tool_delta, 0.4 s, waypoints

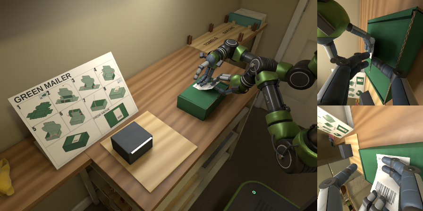R 198 605 833, -58 64 -50, 46 76 45, 56, tips 0 -39 145, 12 35 146, -12 35 146. L 269 605 796, -68 47 56, 36 88 -30, 3, tips 0 11 145, 12 -9 147, -12 -10 146. Base. Camera 720, 1 68 73, 100 -1 0

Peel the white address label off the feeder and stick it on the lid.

R500504504501500500513t500500501i500513500m500512500 L500502495500500500528t500518501i500489500m500491501 B500500500
